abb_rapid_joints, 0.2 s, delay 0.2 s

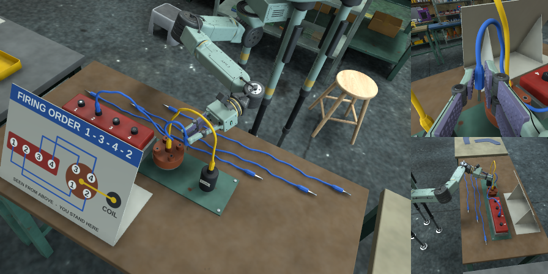R joints -13 108 -94 101 29 -93 -75, 679 525 1040, 94 29 -20, 27 -96 -11, 15. Torso joints 592. Base. Camera 940 1063 1742, -33 -56 -76, -92 36 13
MoveAbsJ [-12.6,108.4,-93.9,101.2,29.3,-93.4,-75.4], vmax, fine, tool0;
g_MoveTo 14.7;
Set_torso [592.4];
Set_base [0.0,0.0,0.0];

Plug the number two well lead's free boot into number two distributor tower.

MoveAbsJ [-20.8,107.6,-103.4,89.0,23.8,-99.8,-77.8], vmax, fine, tool0;
g_MoveTo 0.5;
Set_base [-0.1,-0.1,0.0];
